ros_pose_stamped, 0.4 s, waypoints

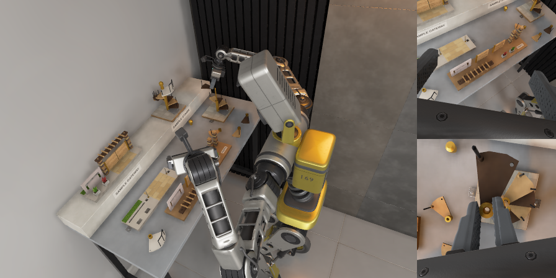R 570 -397 220, 33 14 -93, 35 -94 -1, 16. L 249 312 510, 59 -56 -58, -72 -70 -6, 110. Base. Camera -150 780 1153, 41 -59 -70, -88 -46 -12
right_pose: {position: {x: 0.5703, y: -0.3972, z: 0.2204}, orientation: {x: -0.968, y: -0.174, z: -0.177, w: 0.038}}
right_gripper: {position: 0.0160}
left_pose: {position: {x: 0.2494, y: 0.3124, z: 0.5098}, orientation: {x: 0.812, y: -0.358, z: 0.434, w: 0.155}}
left_gripper: {position: 0.1100}
base: {forward: 0.0000, left: 0.0000, turn_left: 0.000}

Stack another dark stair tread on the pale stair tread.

right_pose: {position: {x: 0.5694, y: -0.4243, z: 0.2251}, orientation: {x: -0.968, y: -0.175, z: -0.177, w: 0.036}}
right_gripper: {position: 0.0000}
left_pose: {position: {x: 0.2503, y: 0.3118, z: 0.5103}, orientation: {x: 0.812, y: -0.358, z: 0.434, w: 0.155}}
base: {forward: -0.0004, left: -0.0001, turn_left: 0.000}
